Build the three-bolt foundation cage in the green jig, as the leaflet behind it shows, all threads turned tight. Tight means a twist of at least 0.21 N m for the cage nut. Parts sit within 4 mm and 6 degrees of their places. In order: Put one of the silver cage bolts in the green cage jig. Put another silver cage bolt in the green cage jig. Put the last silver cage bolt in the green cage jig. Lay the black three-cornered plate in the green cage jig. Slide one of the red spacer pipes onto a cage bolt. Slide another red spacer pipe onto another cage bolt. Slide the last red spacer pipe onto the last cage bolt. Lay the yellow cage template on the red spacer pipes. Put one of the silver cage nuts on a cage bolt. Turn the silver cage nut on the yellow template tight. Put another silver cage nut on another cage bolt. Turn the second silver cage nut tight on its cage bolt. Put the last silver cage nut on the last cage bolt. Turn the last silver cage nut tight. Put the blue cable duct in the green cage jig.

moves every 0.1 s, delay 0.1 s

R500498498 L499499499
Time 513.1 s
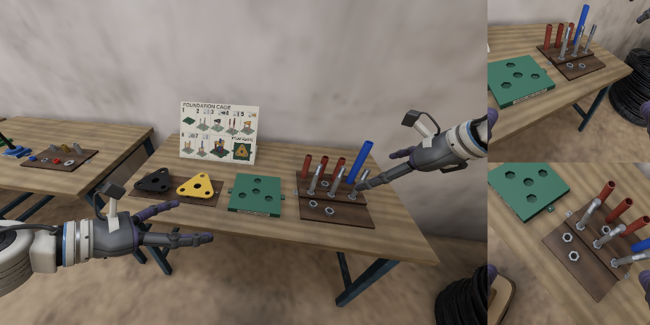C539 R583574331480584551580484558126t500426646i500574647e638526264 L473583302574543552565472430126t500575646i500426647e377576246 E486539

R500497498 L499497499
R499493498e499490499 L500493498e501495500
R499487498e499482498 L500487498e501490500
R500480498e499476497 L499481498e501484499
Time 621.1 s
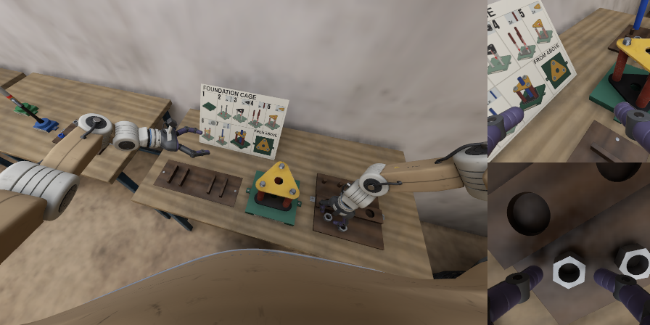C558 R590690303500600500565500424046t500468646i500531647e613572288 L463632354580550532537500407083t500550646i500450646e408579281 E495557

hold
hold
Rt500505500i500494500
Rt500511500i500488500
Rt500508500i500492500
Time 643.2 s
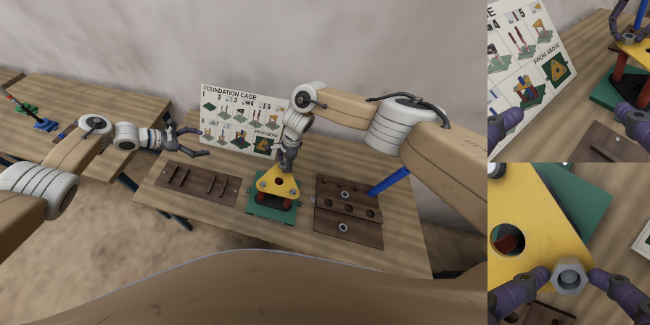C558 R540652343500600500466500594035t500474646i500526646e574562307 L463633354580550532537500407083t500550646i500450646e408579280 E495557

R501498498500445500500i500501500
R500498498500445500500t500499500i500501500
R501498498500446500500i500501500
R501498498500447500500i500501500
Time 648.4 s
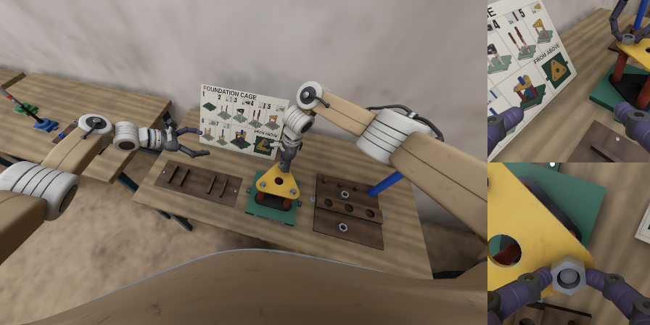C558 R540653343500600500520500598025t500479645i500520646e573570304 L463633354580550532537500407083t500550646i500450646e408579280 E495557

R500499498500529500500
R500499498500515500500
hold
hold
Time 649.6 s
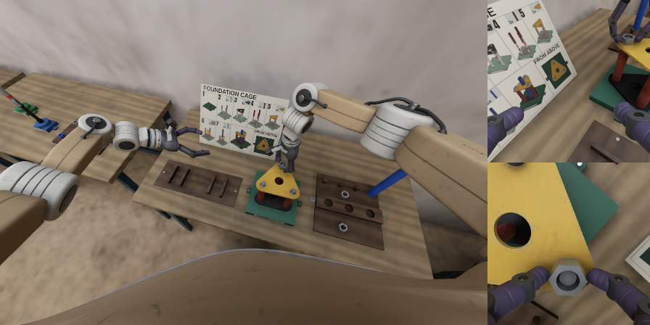C558 R540652343500600501447500585035t500473645i500525647e574565306 L463633354580550532537500407083t500550646i500450646e408579280 E495557

R502498497500445500500t500499500i500502500
R501498498500444500500
R501498498500445500500t500498501
R500498498500444500500e495488504
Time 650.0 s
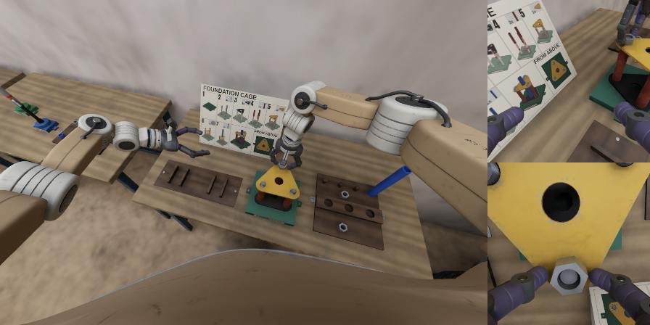C558 R540652343500600501405500532037t500473645i500527647e575563307 L463633354580550532537500407083t500550646i500450646e408579280 E495557

R500498498500445499500
R500498498500445499500
R501498498500445500500
R501499498500444500500
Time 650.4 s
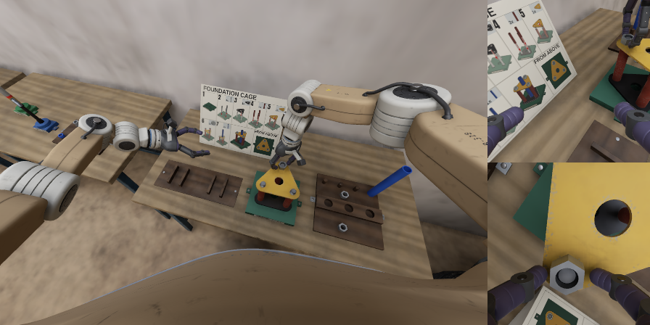C558 R540652342500600500416500446038t500472646i500527647e574557309 L463633354580550532537500407083t500550646i500450646e409579280 E495557

R501498498500445500500
R501498498500446500500
R501498499501445500500
R501499498501444500500
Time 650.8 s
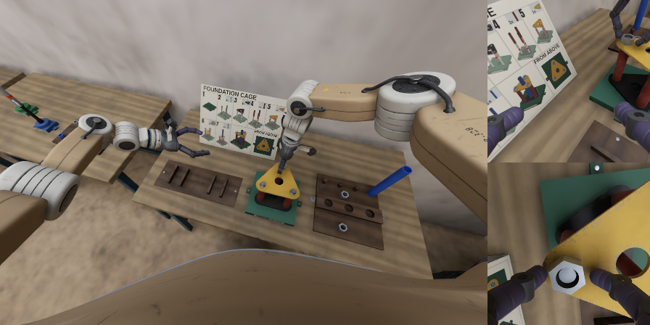C558 R540652343500600501479500402038t500472646i500527647e573553310 L463633354580550532537500407083t500550646i500450646e408579280 E495557

R501499498500445499500
R500498498500445499500
R500498498500444500500
R501498498500444500500
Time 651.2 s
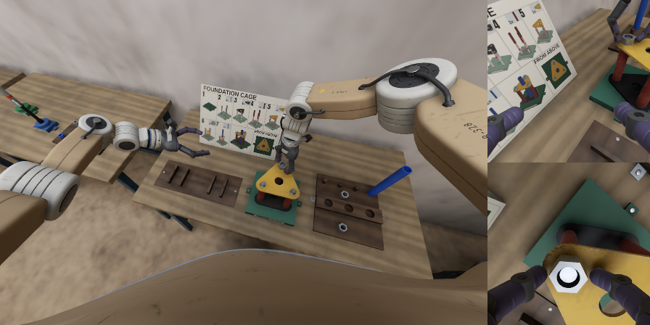C558 R540652342500600500555500416038t500472646i500527647e571549311 L463633354580550532537500407083t500550646i500450646e408579280 E495557

R502498498500444500500e495495501
R501498499500444500500e497499499
R501499499500445500500e498504499
R501499498500448500500t500506500i500494500
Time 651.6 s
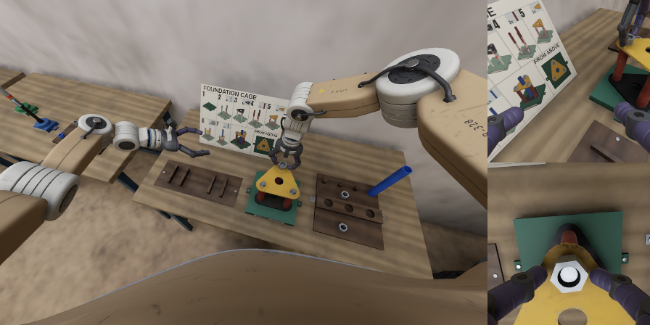C558 R540652343500600500596500472038t500472646i500527647e570547311 L463633354580550532537500407083t500550646i500450646e408579280 E495557

R501499498500458500500t500504499i500495499e498502499
R500498498501471500500t500513496i500481494
R501499498501486500500t500505500i500499500
R500498498500495500500t500499501i500500501
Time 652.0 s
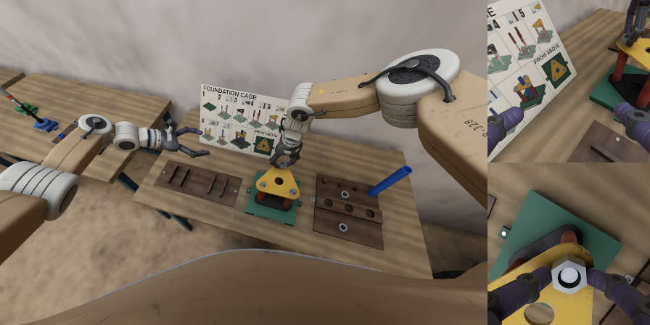C558 R540652342500600501597500524026t500479645i500521646e570548311 L463633354580550532537500407083t500550646i500450646e408579280 E495557

R500498499t500509497i500483494
Rt500521491i500466484
Rt500527486i500459477
R501498498500501500500i500461478
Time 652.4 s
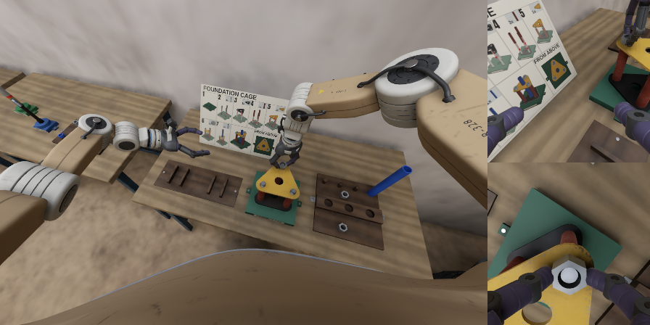C558 R540652343500600500597500526024t500480645i500520646e570547311 L463633354580550532537500407083t500550646i500450646e408579280 E495557

R500498498500508500500t500528487i500460478
R501498499500517500500t500527487
R501498499500532501500
R501498499500546501500
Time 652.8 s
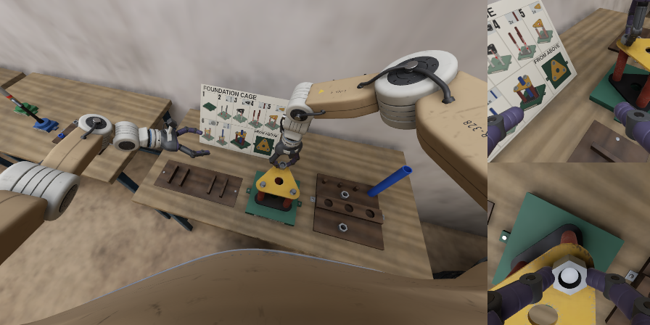C558 R540652343500600500600500510023t500481645i500520646e570548311 L463633354580550532537500407083t500550646i500450646e408579280 E495557

R501498499500553500500
R501498499500553500500
R501498498500554500500
R501498498500553501500
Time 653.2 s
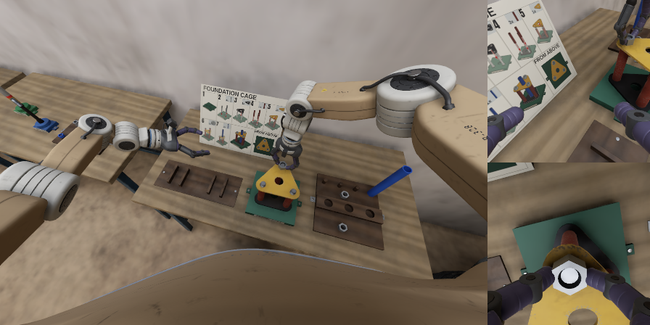C558 R540653343500600500574500433023t500481645i500520646e573553310 L463633354580550532537500407083t500550646i500450646e408579280 E495557

R501498498500554500500
R501498498500554500500
R501498498500554500500
R501498498500554501500
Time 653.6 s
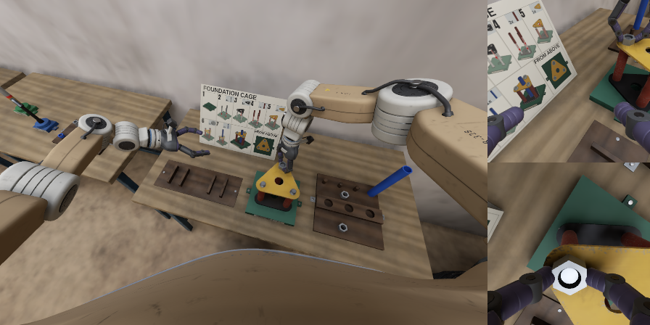C558 R540653343500600500506500400023t500481645i500520646e574558309 L463633354580550532537500407083t500550646i500450646e408579280 E495557

R501498498500553500500
R501498497500554500500
R500498497500553500500
R500498498500554500500
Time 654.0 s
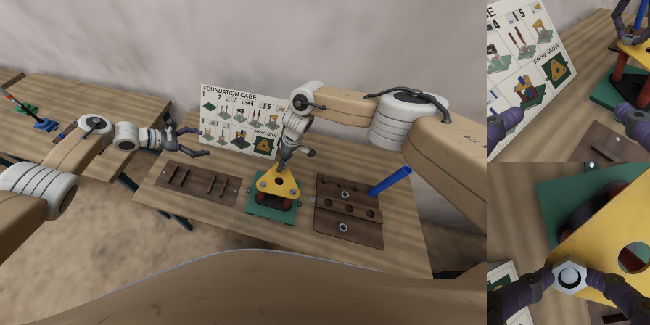C558 R540653343500600500436500423023t500481645i500520646e574562307 L463633354580550532537500407083t500550646i500450646e408579280 E495557

R500498498500554500500
R500498497500554500500
R500498497500554501500
R500498498500553501500
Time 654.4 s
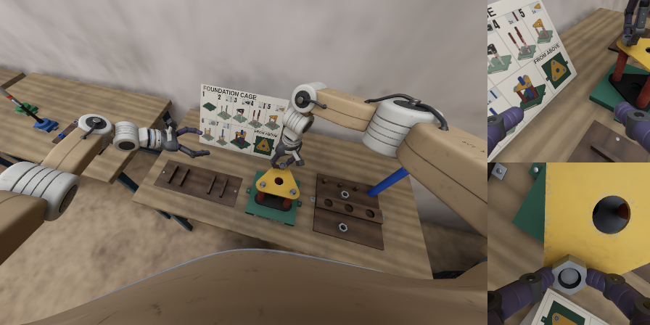C558 R540653343500600500401500490023t500481645i500520646e574565306 L463633354580550532537500407083t500550646i500450646e408579280 E495557

R501498498500554500500
R500498498500553500500
R500498498500546500500
R500498498500537500500
